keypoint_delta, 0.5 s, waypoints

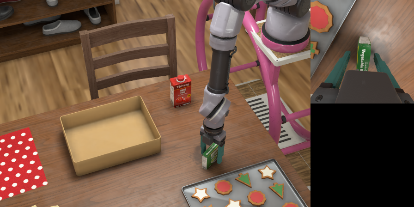R 155 1421 1186, 0 100 0, -78 0 63, 57. Camera 1454, -2 70 72, 100 3 0

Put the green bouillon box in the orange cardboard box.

R500490500473501522528501477
